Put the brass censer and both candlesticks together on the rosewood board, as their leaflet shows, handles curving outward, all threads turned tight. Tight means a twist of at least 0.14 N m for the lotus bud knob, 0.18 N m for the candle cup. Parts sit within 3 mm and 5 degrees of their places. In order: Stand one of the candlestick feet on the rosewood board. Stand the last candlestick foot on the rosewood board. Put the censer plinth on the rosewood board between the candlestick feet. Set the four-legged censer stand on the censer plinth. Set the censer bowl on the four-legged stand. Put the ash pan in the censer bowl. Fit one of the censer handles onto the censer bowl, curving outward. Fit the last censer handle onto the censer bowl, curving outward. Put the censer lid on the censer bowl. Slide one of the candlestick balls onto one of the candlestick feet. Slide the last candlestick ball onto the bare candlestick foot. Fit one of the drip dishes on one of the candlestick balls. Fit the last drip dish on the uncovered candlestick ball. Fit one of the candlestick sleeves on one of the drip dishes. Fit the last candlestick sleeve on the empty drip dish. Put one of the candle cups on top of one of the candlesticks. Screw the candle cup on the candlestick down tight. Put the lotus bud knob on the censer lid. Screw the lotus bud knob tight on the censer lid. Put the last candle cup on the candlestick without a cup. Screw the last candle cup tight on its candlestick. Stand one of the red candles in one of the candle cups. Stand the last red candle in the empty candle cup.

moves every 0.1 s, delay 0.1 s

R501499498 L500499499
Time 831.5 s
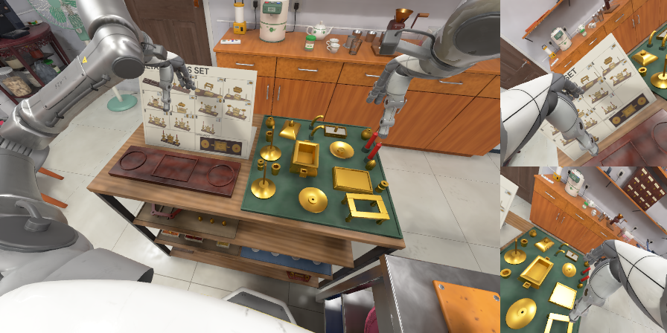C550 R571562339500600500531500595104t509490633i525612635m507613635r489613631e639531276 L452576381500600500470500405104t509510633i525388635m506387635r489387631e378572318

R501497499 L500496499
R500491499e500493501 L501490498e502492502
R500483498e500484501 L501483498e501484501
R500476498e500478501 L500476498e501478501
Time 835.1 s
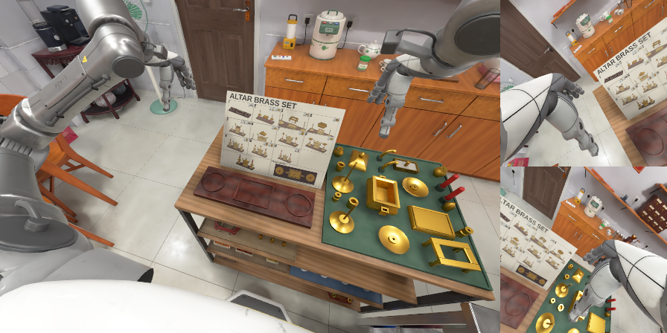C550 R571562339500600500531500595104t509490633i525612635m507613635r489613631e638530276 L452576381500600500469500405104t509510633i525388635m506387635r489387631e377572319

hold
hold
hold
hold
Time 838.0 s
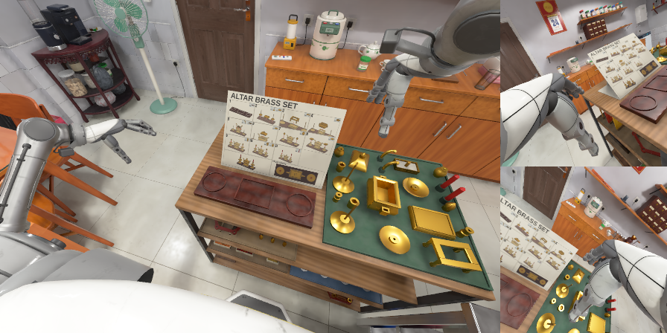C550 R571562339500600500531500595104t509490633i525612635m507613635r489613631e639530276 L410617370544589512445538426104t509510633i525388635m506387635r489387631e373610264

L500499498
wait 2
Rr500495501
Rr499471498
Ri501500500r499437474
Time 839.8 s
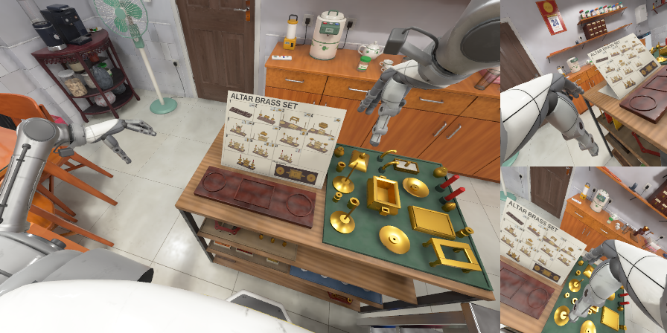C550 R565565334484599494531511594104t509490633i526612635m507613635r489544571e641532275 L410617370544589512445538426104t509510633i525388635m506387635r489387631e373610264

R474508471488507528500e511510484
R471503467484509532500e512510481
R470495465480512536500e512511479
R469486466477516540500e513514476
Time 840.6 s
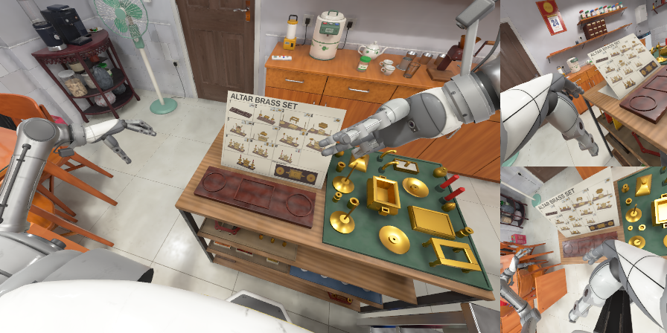C550 R538554311404525484513585551104t509490633i526612635m506613635r489544571e650539258 L410617370544589512445538426104t509510633i525388635m506387635r489387631e373610264

R508445520456534549500e510510471
R523446537454536550500e507510475
R540451550453537551500e505510477
R556461559452538551500e505509480
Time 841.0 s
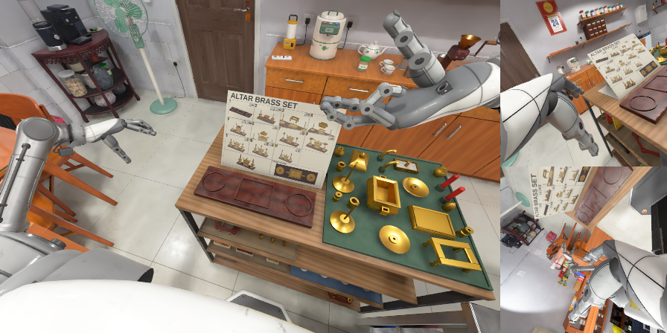C550 R543529325415463539459591497104t509490633i526612635m506613635r489544571e654542246 L410617370544589512445538426104t509510633i525388635m506387635r489387631e373610264

R571475562452538552500e505508481
R581492559453538553500
R586511552453538552500
R587528540454537550500
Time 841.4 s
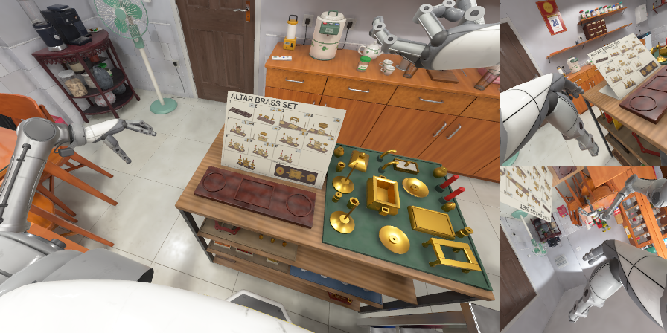C550 R576522353483474595405528490104t509490633i526612635m506613635r489544571e656543238 L410617370544589512445538426104t509510633i525388635m506387635r489387631e373610264

R582542526457536548500e502504487
R574553512459536546500e502509489
R564561499460535543500e501506491
R553562488462533539500e501504492
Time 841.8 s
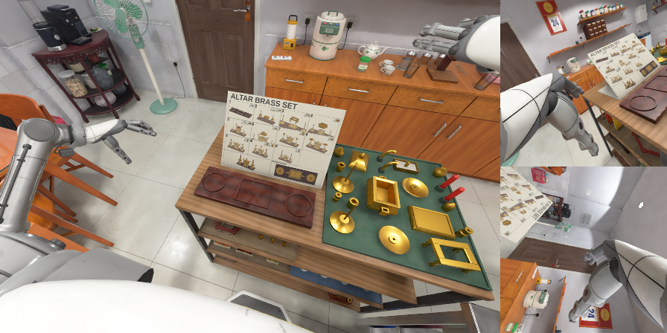C550 R611543363528541587414470542104t509490633i526612635m506613635r489544571e657544232 L409617370544589512445538426104t509510633i525388635m506387635r489387631e373610264

R541559478465531535500e501501492 Le500500501
R531555472468529531500e501501492
R523549468471526526500e500500494
R515541468473523522500e500499497
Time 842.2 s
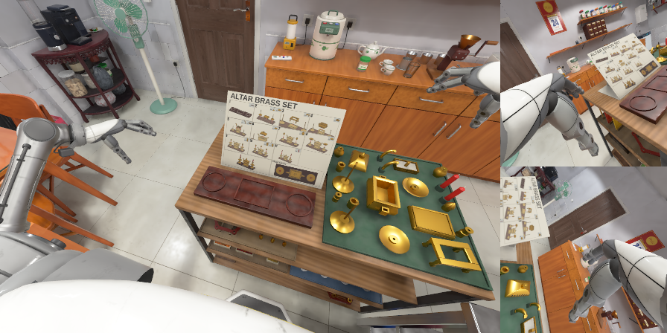C550 R627570352522588542459469586104t509490633i526612635m506613635r489544571e657544228 L409617370544589512445538426104t509510633i525388635m506387635r489387631e373610264

R510534469477519518500e500498496
R506526473481516514500e500500498
R503519477484512510500
R501513483488509507500
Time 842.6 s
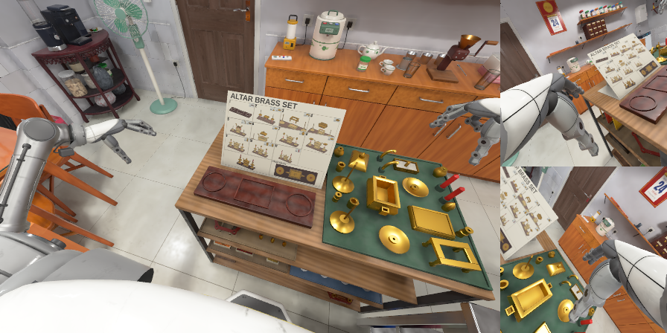C550 R630584339505599509489491599104t509490633i526612635m506613635r489544571e657544225 L409617370544589512445537426104t509510633i525388635m506387635r489387631e372610264

R501507489493505504500
R500502494497502502500
hold
R500499499
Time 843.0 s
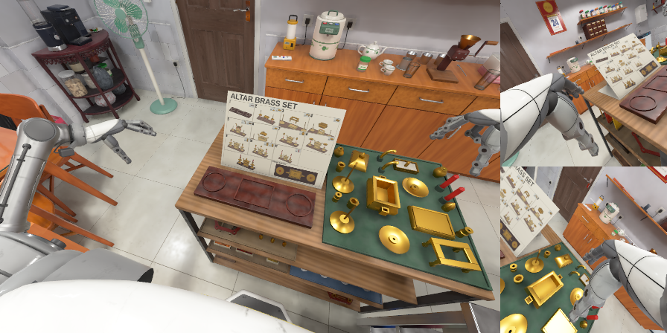C550 R630587335500600500496500600104t509490633i526612635m506613635r489544571e657543224 L409617370544589512445537426104t509510633i525388635m506387635r489387631e373610264

hold
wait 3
R500498498
hold
hold
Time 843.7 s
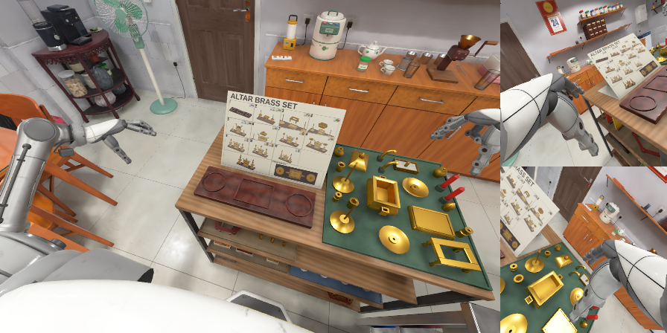C550 R630587335500600500496500600104t509490633i526612635m506613635r489544571e657543224 L409617370544589512445537426104t509510633i525388635m506387635r489387631e373610264

hold
R493506504500500505500t501505501i500497501m500497500
R485512510500501511500t501508501i500493501m500494500
R479518515499501516500t502510500i500490500m500491500
R476520517499500518500t502510500i500490499m500490500
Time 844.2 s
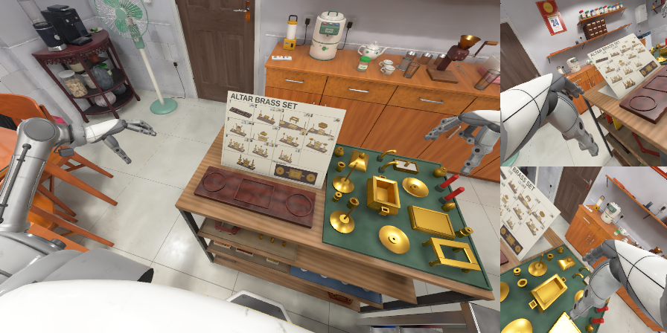C550 R627590337492600500496500600099t509495634i526609636m506610635r489544571e657546227 L409617370544589512445538426104t509510633i525388635m506387635r489387631e373610264

R474521517500500519500t502510500i500491499m500489500
R474521517500500519500t502510500i500491500m500489500
R475521517500500519500t502510500i500490500m500489500
R475521517500500519500t502511500i500490500m500489500
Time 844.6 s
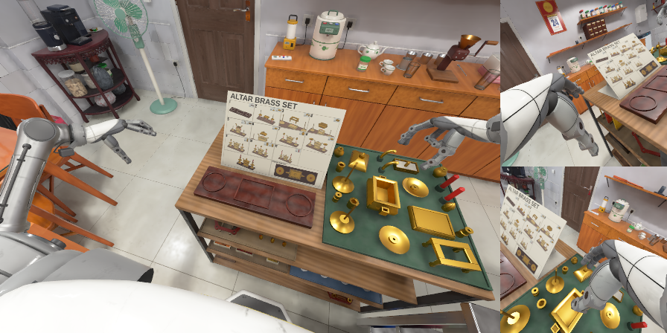C550 R615599345465594498496501600073t511507634i526596635m506596635r489544571e656556234 L409617370544589512445537426104t509510633i525388635m506387635r489387631e372610264

R474522518500501520500t502510500i500489500m500489500
R474522518499501519500t502510500i500489500m500489500
R475522517499501519500t501509500i500489500m500489500
R477521516500501517500t501508500i500495500m500495500
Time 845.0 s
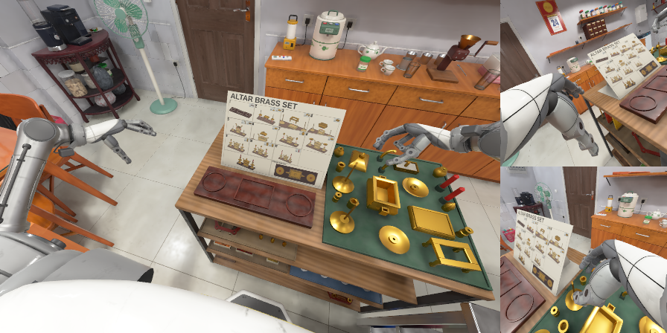C550 R603608353440580497496501600046t514520634i526582635m506582635r489544571e653569242 L409617370544589512445537426104t509510633i525388635m506387635r489387631e372610264

R484521510500501512500t500502500i500495500m500495500
R491517505501500506500t500502500
R497511501501500503500t500502499m500497499
R499505499t501513497i499494499m500494498r500500498
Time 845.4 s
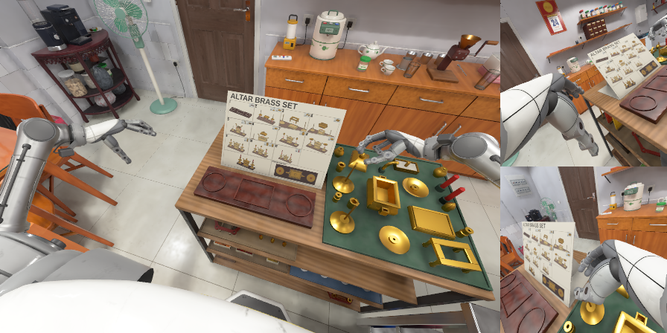C550 R595616358427568497497500600032t515526634i526574635m506575635r489544571e648580246 L409617370544589512445537426104t509510633i525388635m506387635r489387631e373610264

Rt500501500i499500500m501500500r500500501
Rt500503500i500497500m500498500r500500499
R501499499t499494502i501503501m500503501r500500501
hold
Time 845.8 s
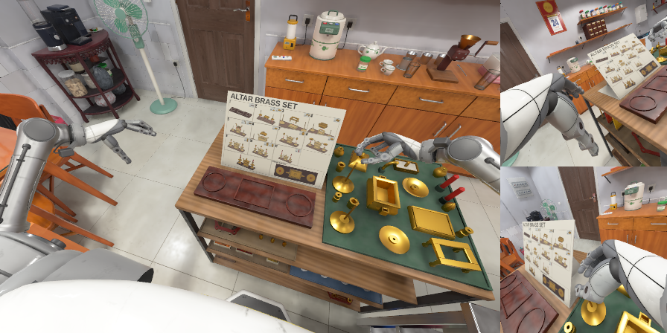C550 R595617358426567498497500600025t515531633i525572635m507572635r489544571e648582246 L409617370544589512445537426104t509510633i525388635m506387635r489387631e373610264

hold
Ri500501500
hold
hold
R499507498
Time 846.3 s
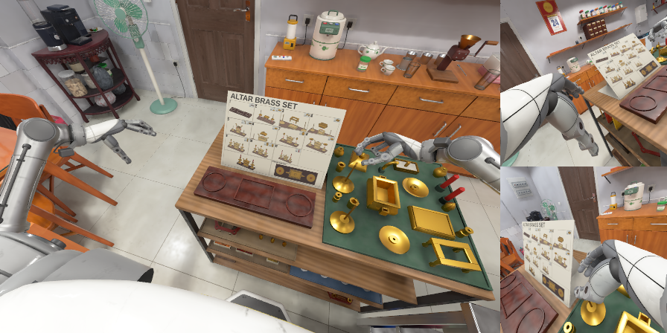C550 R595617358426567498497500600030t515528634i526574636m507574635r489544571e648581246 L409617370544589512445537426104t509510633i525388635m506387635r489387631e373610264

R499516497
R499521497
R500522498
R501519498
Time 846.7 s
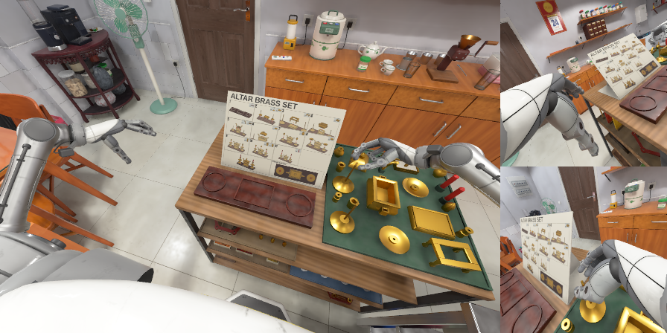C550 R594624358426567498497500600030t515528634i526574636m507574635r489544571e647584246 L409617370544589512445537426104t509510633i525388635m506387635r489387631e373610264

R500514498
R500510499
R500508499
R500505499
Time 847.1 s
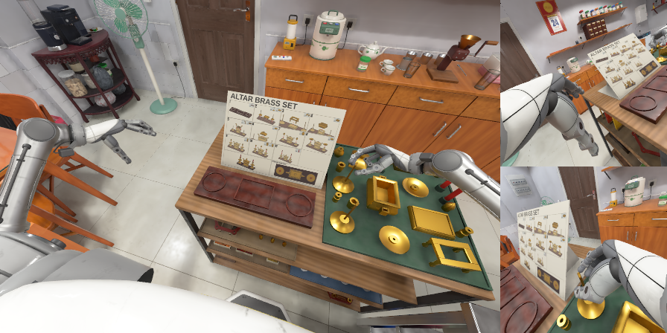C550 R595631358426567498497500600030t515527634i526574636m507574635r489544571e645589246 L409617370544589512445537426104t509510633i525388635m506387635r489387631e373610264

R500503499
hold
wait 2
Rt501504500i500495500m500497500
Rt501506500i500494500m500496500
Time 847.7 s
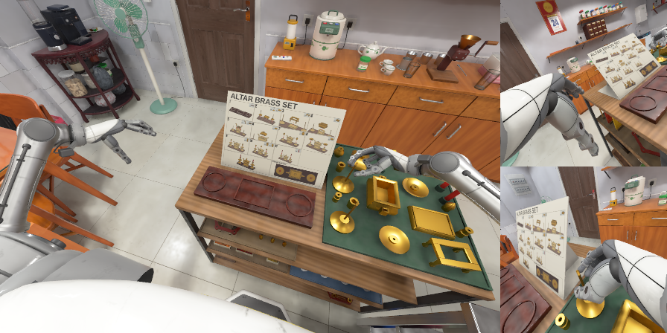C550 R595632358426567498497500600030t515527634i526574636m507574635r489544571e645589246 L409617370544589512445537426104t509510633i525388635m506387635r489387631e373610264

Ri500494500m500496500
Rt501505500i500494500m500496500
Rt501504500i500494500m500496500
Rt501504500i500494500m500496500
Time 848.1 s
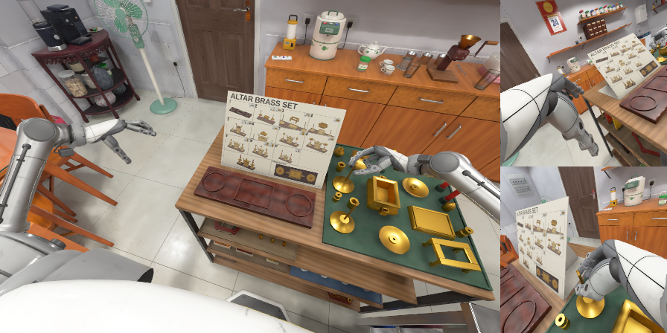C550 R594632358426567498497500600018t516534634i526567636m507569635r489544571e645589246 L409617370544589512445537426104t509510633i525388635m506387635r489387631e373610264

Rt501504500i500493499m500495500
Rt501504500i500493499m500495500
Rt501504500i500494500m500495500
Rt501504500m500495500
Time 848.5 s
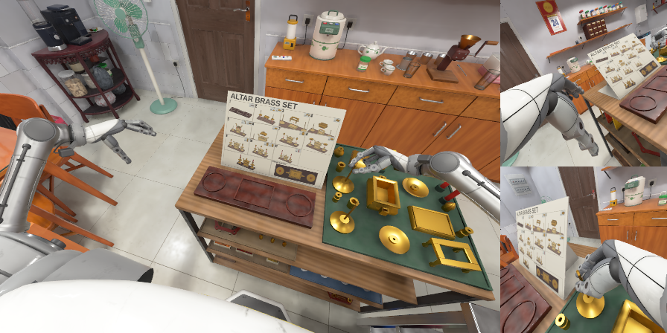C550 R594632358426567498497500600006t517539634i526558635m507563635r489544571e645589246 L409617370544589512445537426104t509510633i525388635m506387635r489387631e373610264

Rt501504500i499500500m500495500
Rt500499500i499501499m500495500
Rt500503499i499496499m500499500
Rt501510497i499492498m500497498r500500498
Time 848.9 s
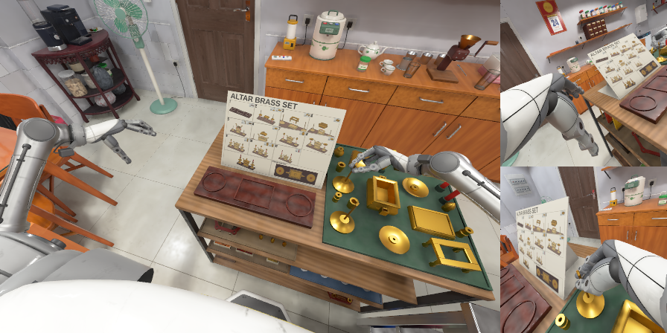C550 R595632358426567498497500600001t517541635i526558636m507558636r489544571e645589246 L409617370544589512445537426104t509510633i525388635m506387635r489387631e373610264

Rt501514495i498491497m500496497r500500497
Rt501513495i498492497r500500497
Rt501513495r500500497
Rt501513496r500500497
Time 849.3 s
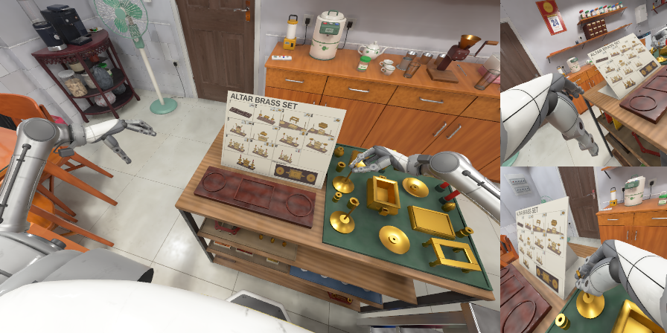C550 R594632358426567498497500600000t517542634i526556636m507557634r489544568e645589246 L409617370544589512445537426104t509510633i525388635m506387635r489387631e373610264

Rt501513496r500500497
Rt501513496r500501497
R501498499t501513496r500501497
R501497499t501512496r500501497
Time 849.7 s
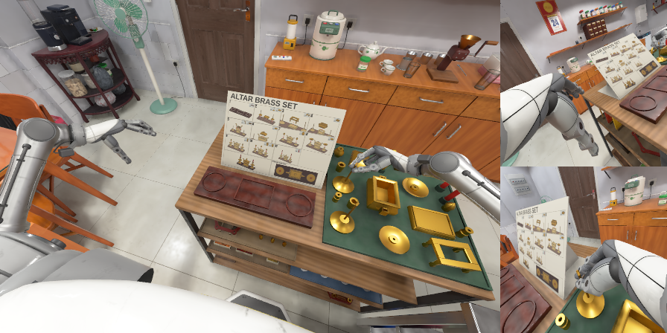C550 R594632358426567498497500600000t517542634i526556636m507557634r489544564e645589246 L409617370544589512445537426104t509510633i525388635m506387635r489387631e373610264

R500494499t501513496r500501497
R500490498t501513496
R500485498t501514495i497492497m499496498r500501498
R500481499t501516494i497491497m499494497r500501499
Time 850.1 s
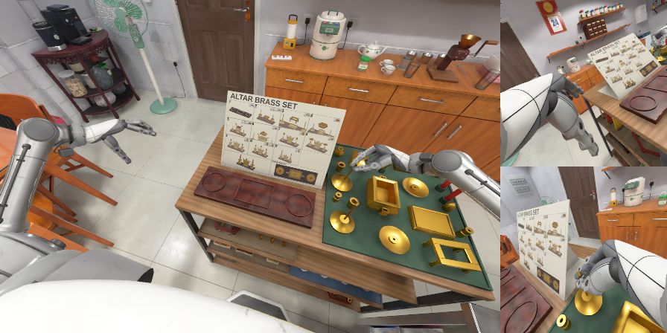C550 R594629357426567498497500600000t517542634i526555636m507558635r489545561e645588246 L409617370544589512445537426104t509510633i525388635m506387635r489387631e372610264

R501480499t501517493m499493497
R501483499500499500500t501517493i497490496
R500489499t501517493m500494497e502493503
R500493499t501518493e501496503
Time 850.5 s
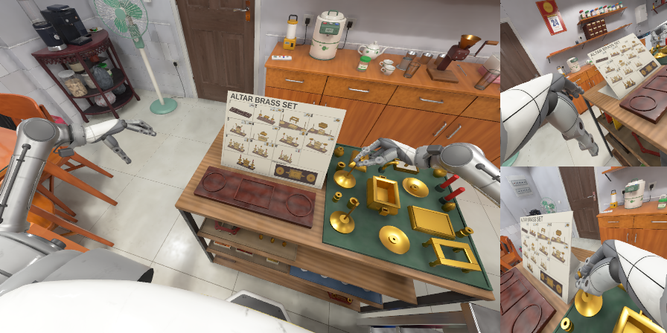C550 R595623357426567497496500600000t517542634i525555636m506557634r489546560e646585246 L409617370544589512445537426104t509510633i525388635m506387635r489387631e372610264

Rt501518494i498491497e500498502
Rt501518494
Rt501517493
Rt501518493
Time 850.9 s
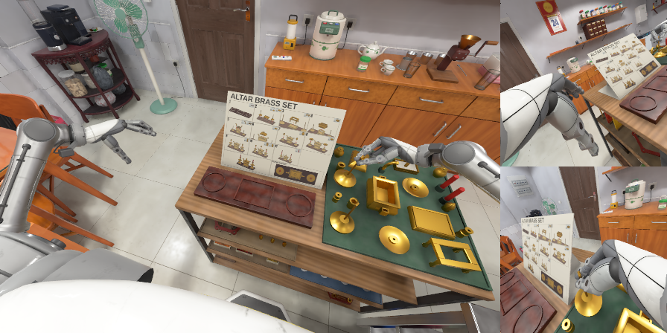C550 R595622357426567497496500600000t517542635i526555636m507557634r489546560e647583246 L409617370544589512445537426104t509510633i525388635m506387635r489387631e373610264

Rt501518493
Rt501518493i498492497
Rt501518493
R500492499t501518493m500495498
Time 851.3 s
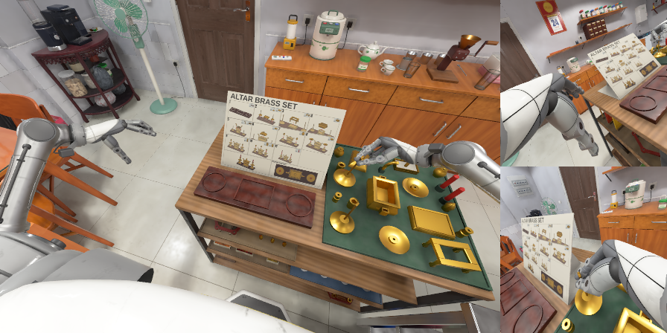C550 R594622357426567497496500600000t517541634i526554636m507557634r489546560e647583246 L409617370544589512445537426104t509510633i525388635m506387635r489387631e373610264

R500481499t501519493
R501468499t501519493
R501455498t501519493
R501446498t501519493
